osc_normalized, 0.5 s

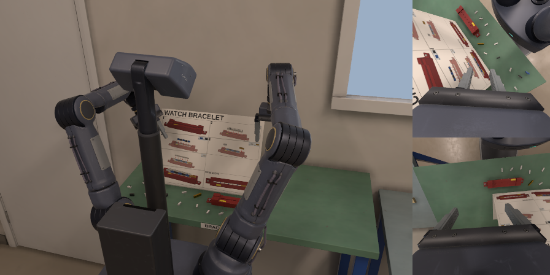R 365 -256 282, 0 0 -100, 0 100 0, 110. L 407 182 209, -9 -50 -86, -75 61 -27, 39. Base. Camera -766 -379 887, 84 27 -47, 29 -96 -3

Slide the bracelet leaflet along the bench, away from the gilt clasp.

[0.000, 0.000, 0.000, 0.000, 0.000, 0.000, -1.00, 0.080, 0.176, -0.071, -0.228, 0.284, 0.346, 0.29, 0.000, 0.000, 0.000]
